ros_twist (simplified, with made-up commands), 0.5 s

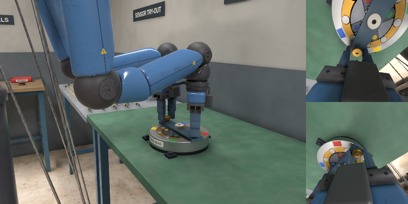R 414 -179 932, 0 0 -100, -69 -72 0, 39. L 432 -6 931, 0 0 -100, -99 -15 0, 39. Base. Camera -86 -719 1188, 53 82 -23, 84 -54 0

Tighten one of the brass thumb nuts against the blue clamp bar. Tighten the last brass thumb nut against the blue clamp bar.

right_twist: {linear: {x: -0.001, y: 0.000, z: -0.001}, angular: {x: 0.00, y: 0.00, z: 2.24}}
right_gripper: {position: 0.039}
left_twist: {linear: {x: 0.001, y: 0.000, z: 0.001}, angular: {x: 0.00, y: 0.00, z: 2.24}}
left_gripper: {position: 0.039}
cmd_vel: {linear: {x: 0.000, y: 0.000}, angular: {z: 0.000}}
